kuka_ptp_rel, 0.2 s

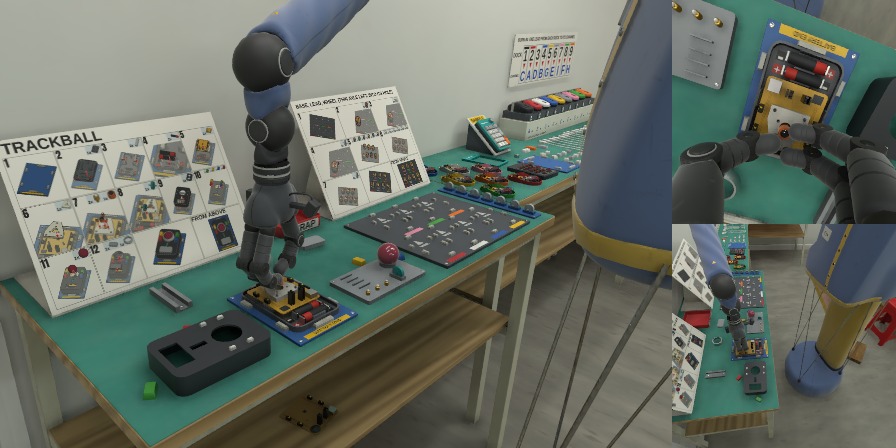R joints 91 17 -114 110 -68 -6 94, 621 25 37, -1 0 -100, 5 100 0, 3, tips 0 -15 159, 15 15 161, -15 7 158. Torso joints 748. Camera 166 733 483, 40 -83 -38, -90 -44 3

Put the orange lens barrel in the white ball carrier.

PTP_REL {A1 -0.51, A2 0.25, A3 0.16, A4 -0.88, A5 0.41, A6 1.00, A7 -1.07}
GRIP(0.0)
